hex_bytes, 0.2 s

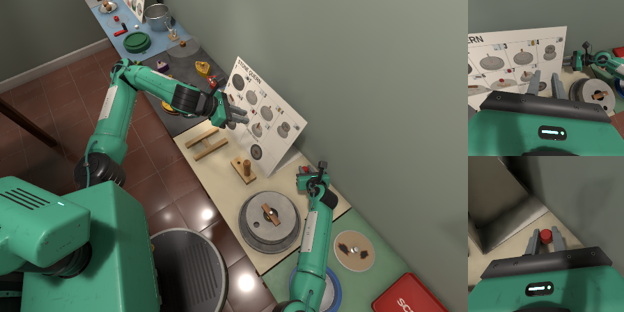R 230 897 433, -6 58 81, 100 1 7, 25. L -9 632 503, 78 62 14, 17 0 -98, 24. Base. Camera 924, -6 87 49, 100 7 0

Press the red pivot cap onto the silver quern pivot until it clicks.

8AF7556E17D67FF822E22800800800800800800C8D800800800
